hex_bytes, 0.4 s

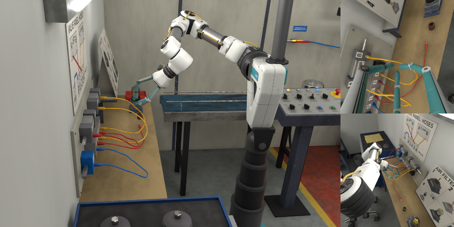R -129 574 1390, -66 74 15, 71 68 -17, 17, tips 0 -18 200, 11 7 199, -12 6 200. Base. Camera 1656, 2 41 91, 100 -4 0

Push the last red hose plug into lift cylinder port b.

AAAA4CA1F80DA51A79E80800800800800800800800800800800800800
